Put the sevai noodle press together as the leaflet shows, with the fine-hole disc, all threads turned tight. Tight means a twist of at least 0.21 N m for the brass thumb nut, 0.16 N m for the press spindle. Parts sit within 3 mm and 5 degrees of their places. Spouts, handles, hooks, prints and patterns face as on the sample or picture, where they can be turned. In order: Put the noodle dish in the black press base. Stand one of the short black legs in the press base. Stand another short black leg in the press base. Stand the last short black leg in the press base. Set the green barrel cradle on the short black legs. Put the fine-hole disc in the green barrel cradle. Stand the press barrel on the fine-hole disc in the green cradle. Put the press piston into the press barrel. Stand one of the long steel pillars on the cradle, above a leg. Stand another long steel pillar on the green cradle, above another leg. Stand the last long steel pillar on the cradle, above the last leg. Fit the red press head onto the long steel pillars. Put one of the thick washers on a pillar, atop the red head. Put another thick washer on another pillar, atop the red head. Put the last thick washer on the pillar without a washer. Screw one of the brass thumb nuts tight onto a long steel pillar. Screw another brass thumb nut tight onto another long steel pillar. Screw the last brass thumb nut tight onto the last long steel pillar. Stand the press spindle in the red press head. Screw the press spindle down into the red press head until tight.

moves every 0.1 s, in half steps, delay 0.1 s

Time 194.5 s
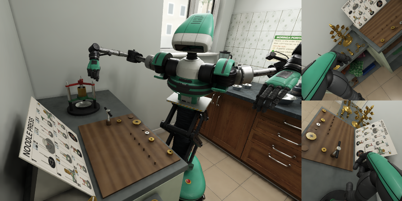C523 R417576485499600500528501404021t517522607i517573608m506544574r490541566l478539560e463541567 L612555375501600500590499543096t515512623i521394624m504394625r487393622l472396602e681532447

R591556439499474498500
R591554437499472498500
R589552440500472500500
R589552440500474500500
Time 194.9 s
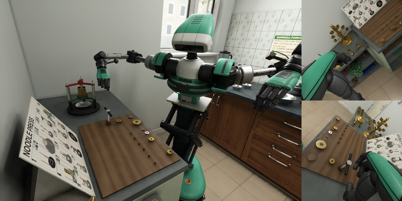C523 R433586474500600501544501410021t517522607i517573608m506544574r490541566l478539560e462542566 L612556375501600500590499543096t515512623i521394624m504394625r487393622l472396602e681532447

R589554440499474498500
R589554438499474498500
R589554438500474500500
R589552438498474501500
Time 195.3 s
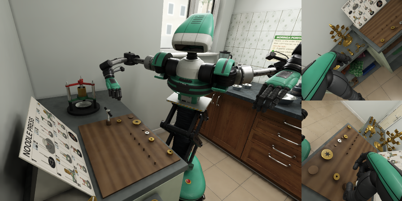C523 R453598460500600501561501421021t517522607i517573608m506544574r490541566l478539560e456547557 L612556375501600500590499543096t515512623i521394624m504394625r487393622l472396602e681532447

R589552440497474499500
R589552440499474498500
R589554440500474500500
R589554438500474500500e478544418
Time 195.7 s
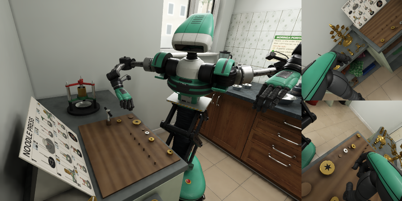C523 R471609447500600501575501433021t517522607i517573608m506544574r490541566l478539560e450556543 L612556375501600500590499543096t515512623i521394624m504394625r487393622l472396602e681532447

R589552440498474501500
R589550440498474501500
R588552441498474501500
R582550443500476500500
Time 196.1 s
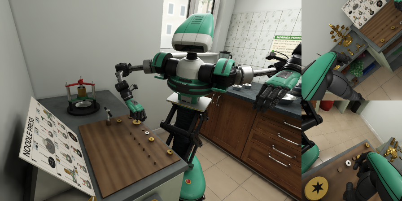C523 R489620435499600501586501448021t517522607i517573608m506544574r490541566l478539560e448565525 L612556375501600500590499543096t515512623i521394624m504394625r487393622l472396602e681532447

R567540454499480498500
R549528468497486499500
R526514484498492501500
hold
